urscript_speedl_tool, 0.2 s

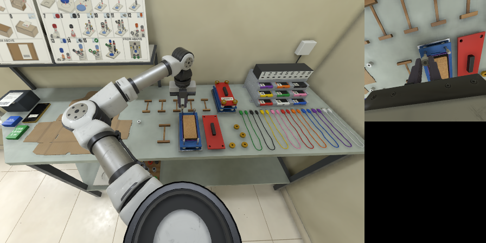R 2 457 489, 0 100 0, 100 0 3, 17. Base. Head 0 50. Camera 569, 0 77 64, 100 0 0

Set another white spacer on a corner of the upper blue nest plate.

speedl(in_tool([0.000, 0.000, 0.023, 0.00, 0.00, 0.00]), a=5)
rq_move(234)
set_base([0.000, 0.000, 0.00])
set_head([0.00, 0.00])
